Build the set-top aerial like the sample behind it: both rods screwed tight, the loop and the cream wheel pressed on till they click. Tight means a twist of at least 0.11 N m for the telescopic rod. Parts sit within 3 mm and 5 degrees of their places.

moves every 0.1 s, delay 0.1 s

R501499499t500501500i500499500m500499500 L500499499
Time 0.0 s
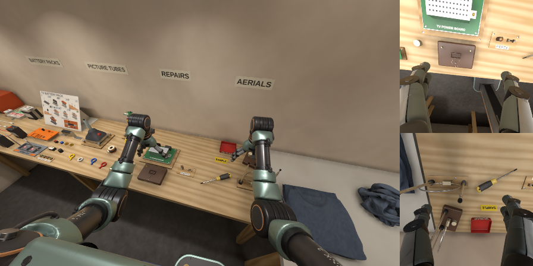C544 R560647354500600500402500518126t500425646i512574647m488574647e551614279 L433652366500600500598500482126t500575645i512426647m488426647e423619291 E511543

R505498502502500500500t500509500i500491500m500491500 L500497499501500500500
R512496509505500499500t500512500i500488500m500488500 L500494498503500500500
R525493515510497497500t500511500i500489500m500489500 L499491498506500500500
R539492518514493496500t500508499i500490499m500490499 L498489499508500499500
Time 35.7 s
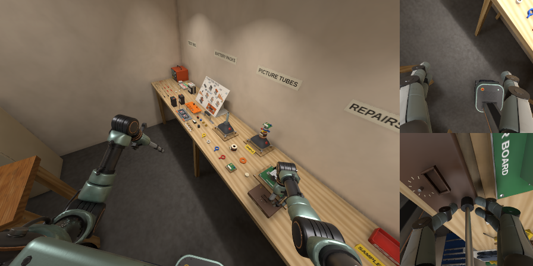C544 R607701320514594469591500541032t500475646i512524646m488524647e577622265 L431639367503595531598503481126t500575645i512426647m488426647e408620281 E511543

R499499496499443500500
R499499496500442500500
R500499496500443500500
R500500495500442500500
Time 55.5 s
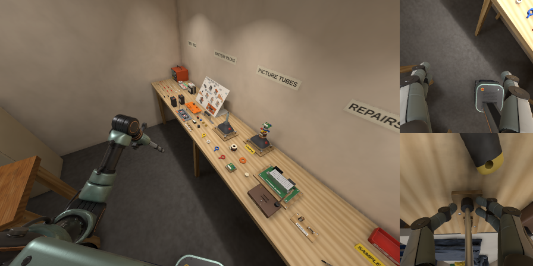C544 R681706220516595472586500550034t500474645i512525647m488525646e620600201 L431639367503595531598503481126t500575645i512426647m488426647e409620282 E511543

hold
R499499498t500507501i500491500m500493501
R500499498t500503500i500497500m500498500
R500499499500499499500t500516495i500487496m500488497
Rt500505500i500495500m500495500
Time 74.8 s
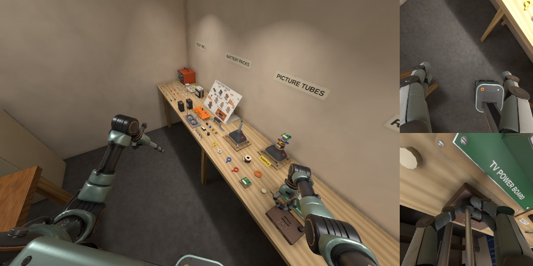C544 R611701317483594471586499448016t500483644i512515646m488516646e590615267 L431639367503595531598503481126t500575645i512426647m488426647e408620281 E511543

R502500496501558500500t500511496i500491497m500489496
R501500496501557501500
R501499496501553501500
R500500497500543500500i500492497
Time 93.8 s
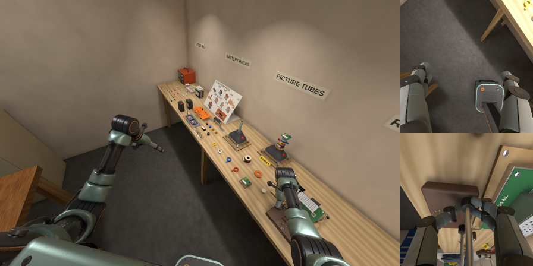C544 R611701317516594470589499545016t500484645i512516646m488516646e578623261 L431639367503595531598503481126t500575645i512426647m488426647e409620281 E511543

R502499500501559501500t500509496
R502498500501558500500i500493498
R502498499501557500500t500508497m500491497
R502499498501557500500t500507498i500494499m500493498
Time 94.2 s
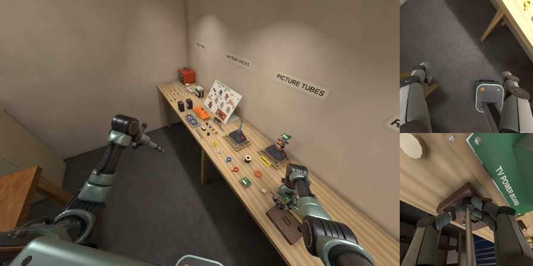C544 R611701317488594468594500465016t500484644i512517646m488517646e587616268 L431639367503595531598503481126t500575645i512426647m488426647e408620281 E511543

R502499497500559500500i500494498
R502499497500558500500
R501499496501558500500t500506498
R501499496501555500500
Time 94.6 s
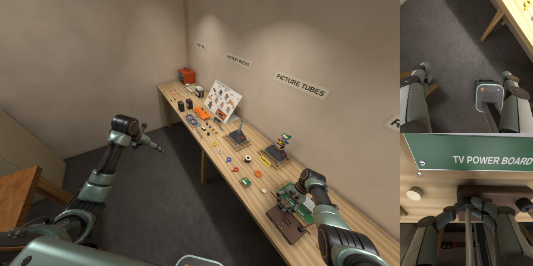C544 R612701317469594488538500407016t500483645i512516646m488517646e594618258 L431639367503595531598503481126t500575645i512426647m488426647e408620281 E511543

R500499496500548501500t500508497m500492497
R499499497500536501500
R499499498500520500500
R499499499500507500500
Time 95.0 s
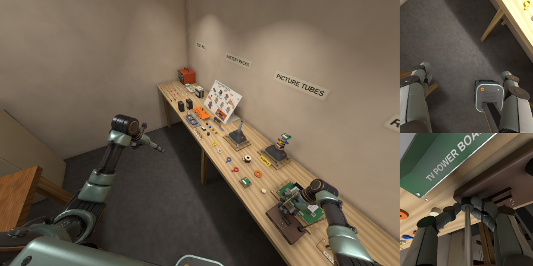C544 R612701317467594506485501401016t500483645i512516646m488516646e597622246 L431639367503595531598503481126t500575645i512426647m488426647e408620281 E511543

hold
R499499499500500500500
hold
Rt500506498i500496499m500495499
R499499499500498500500t500502499i500499499m500498499
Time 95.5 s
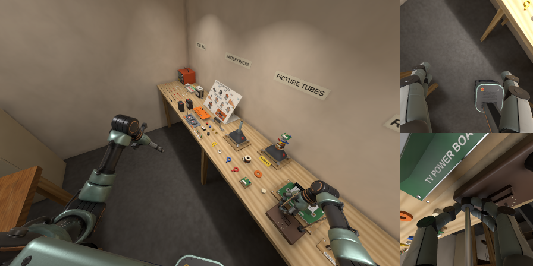C544 R612701317467594506484501401016t500483645i512516646m488516646e597622245 L431639367503595531598503481126t500575645i512426647m488426647e408620281 E511543

R499499500500496500500t500499500i500501500m500501500
R499499500500487500500t500498500i500502500m500502500
R499499501500477500500t500497500i500503500m500503500
R498499502500463500500t500496500i500504500m500504500
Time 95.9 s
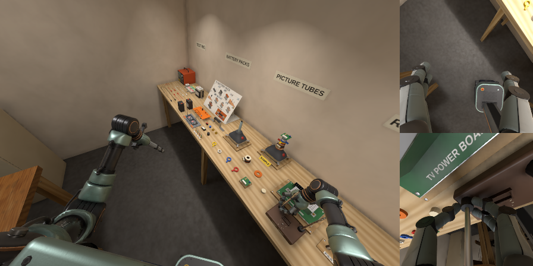C544 R612701317466594500502501400021t500480645i512518646m488518646e596621250 L431639367503595531598503481126t500575645i512426647m488426647e408620281 E511543

R498499502500450500500t500495500i500506500m500505500
R497498502499445500500m500505500
R497498501499443499500m500503500
R496498500500443499500
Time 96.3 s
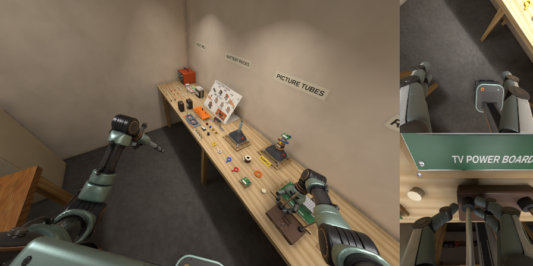C544 R611701317475594477569500428031t500476645i512524646m488523646e591615266 L431639367503595531598503481126t500575645i512426647m488426647e408620281 E511543

R496498499500443500500
R497498498500444500500
R497499498500444500500
R497500497500443500500i500500501
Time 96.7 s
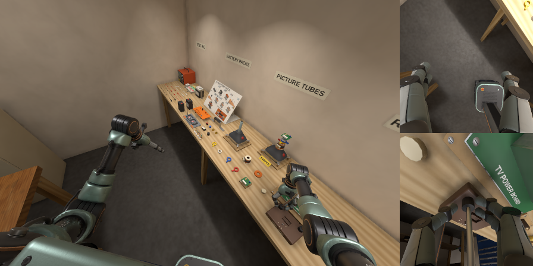C544 R611701317500594466600500501031t500475645i512524646m488524646e583618267 L431639367503595531598503481126t500575645i512426647m488426647e408620281 E511543

R498499498500444500500
R498499496500444500500
R498499496500444500500
R499500495500443500500
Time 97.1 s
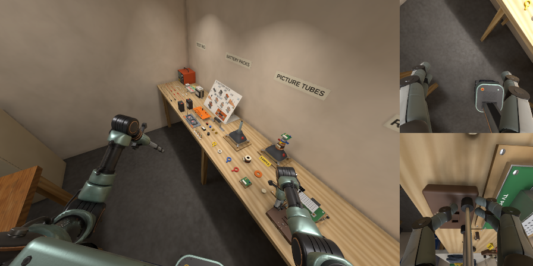C544 R610701317525594476570500572031t500475645i512524647m488524646e575627255 L431639367503595531598503481126t500575645i512426647m488426647e409620281 E511543

R500499496500443500500
R500499496500444500500
R501500496500445500500
R502500496500445500500
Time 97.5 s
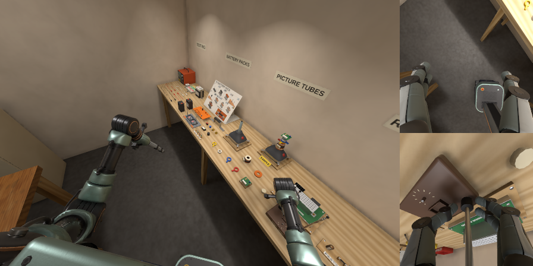C544 R611701316534594502497499600031t500475645i512524647m488524646e573633238 L431639367503595531598503481126t500575645i512426647m488426647e409620281 E511543

R503500497499443500500
R503500497500442500500
R503500498500445500500
R502499498500453500500
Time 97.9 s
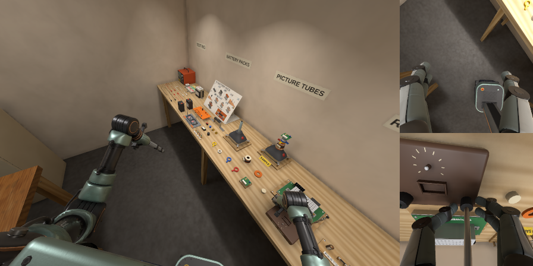C544 R611701316523594526425500566031t500475645i512524647m488524646e581632224 L431639367503595531598503481126t500575645i512426647m488426647e409620281 E511543

R502499499500465500500
R501499499500481500500
R500500499500493500500
R499499499
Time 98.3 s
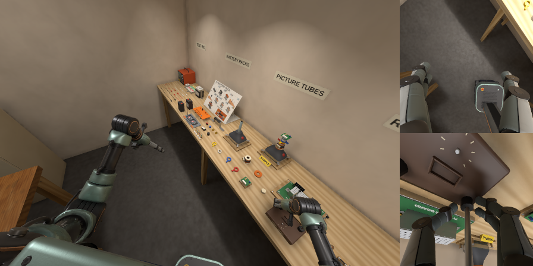C544 R611701316513594532408500539031t500475645i512524647m488524646e585631222 L431639367503595531598503481126t500575645i512426647m488426647e409620281 E511543

hold
R500499499500500500500t500504500i500495500m500496500
Rt500505500i500494500m500495500
Ri500494500
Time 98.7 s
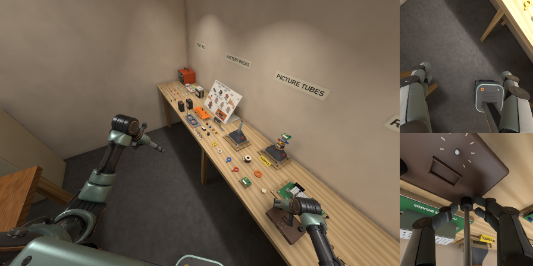C544 R611701316513594532408500539026t500478645i512521647m488521646e586631222 L431639367503595531598503481126t500575645i512426647m488426647e409620281 E511543

R500499499t500505500i500494500m500495500
Rt500505500i500495500m500495500
Rt500503499i500497499m500498499
Rt500513494i500489495m500491496
